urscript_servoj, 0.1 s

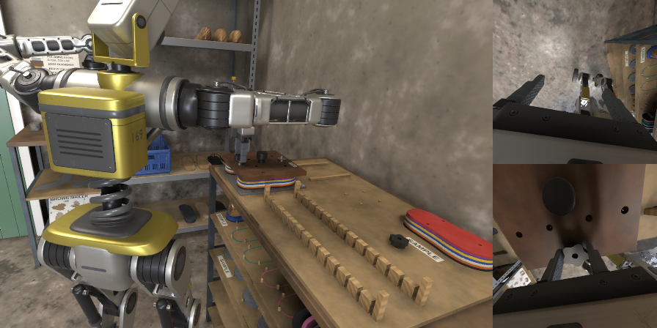R joints 88 64 -90 125 88 -89 -60, 357 -243 103, 0 0 -100, -86 -51 0, 43. L joints 130 68 -110 124 -68 97 -125, 331 269 235, 0 0 -100, 0 -100 0, 110. Torso joints 430. Base. Camera -613 -384 439, 93 11 -35, 15 -99 7
servoj([1.5360, 1.1239, -1.5740, 2.1756, 1.5352, -1.5539, -1.0493]) # right
rq_move(156) # right
servoj([2.2747, 1.1927, -1.9116, 2.1693, -1.1843, 1.6924, -2.1841]) # left
rq_move(0) # left
set_torso([0.430])
set_base([0.000, 0.000, 0.0000])

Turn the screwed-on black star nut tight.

servoj([1.5268, 1.1204, -1.5638, 2.1817, 1.5291, -1.5534, -0.5638]) # right
rq_move(179) # right
servoj([2.2741, 1.1951, -1.9122, 2.1693, -1.1854, 1.6925, -2.1864]) # left
